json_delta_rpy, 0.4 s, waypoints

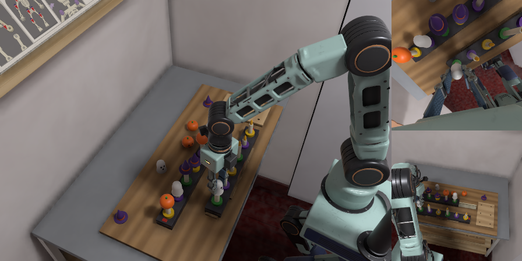R 371 174 146, 0 0 -100, -19 -98 0, 30. Base. Camera 90 715 1035, 38 -57 -73, -84 -54 -1

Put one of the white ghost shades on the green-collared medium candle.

{"arm": {"position": {"x": 0.0, "y": -0.1, "z": -10.8}, "rotation": {"roll": 0.0, "pitch": -0.1, "yaw": 0.5}, "grip": 0.33}, "base": {"forward": -0.6, "left": -0.2, "turn_left": 0.0}}
